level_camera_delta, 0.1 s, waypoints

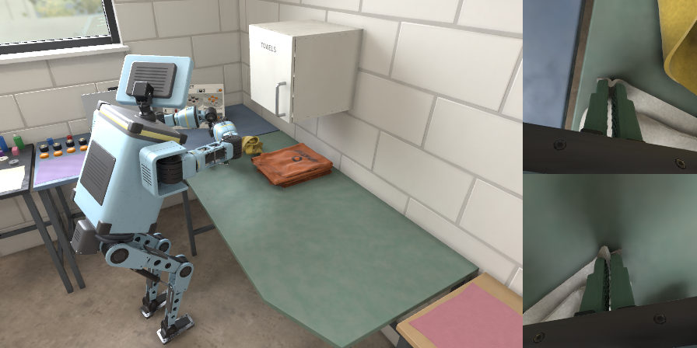R -210 934 1659, 10 100 -1, -21 2 -98, 4. L -263 933 1870, 18 98 9, 48 -1 -88, 6. Base. Camera 950, -1 52 85, 100 1 0

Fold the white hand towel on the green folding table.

R501504499499500500496 L499504502500500500501 B500500500
